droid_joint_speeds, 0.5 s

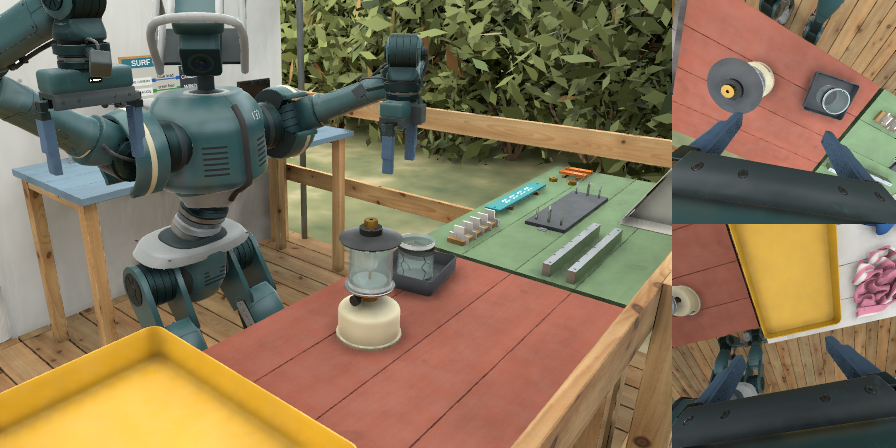R joints -4 123 30 89 -55 111 -164, 349 -425 429, 0 0 -100, 0 -100 0, 110. L joints 114 29 -87 84 110 -105 -107, 473 124 335, 0 -1 -100, -25 97 -1, 110. Torso joints 368. Base. Camera 1115 -795 632, -62 70 -36, 75 66 0

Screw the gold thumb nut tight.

[0.00, 0.00, 0.00, 0.00, 0.00, 0.00, 0.00, 0.00, 0.06, 0.04, -0.08, 0.02, 0.05, 0.03, 0.02, 0.00, 0.000, 0.000, 0.000, 0.000]
